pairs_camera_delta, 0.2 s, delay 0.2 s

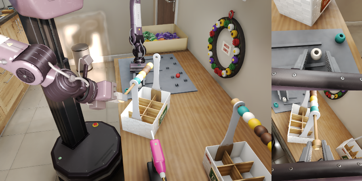R -50 26 639, 62 18 76, 78 -19 -59, 23. L 21 -39 1148, -1 97 -25, -100 1 6, 42. Base. Camera 656, -5 -82 -57

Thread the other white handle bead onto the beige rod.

R: position x=+0 y=+0 z=+0 rotation rx=+0.1 ry=+0.0 rz=-0.1 grip=-10 | L: position x=+1 y=+3 z=-1 rotation rx=+0.0 ry=+0.0 rz=-0.1 grip=-19 | base forward=+0 left=+0 turn_left=+0.0
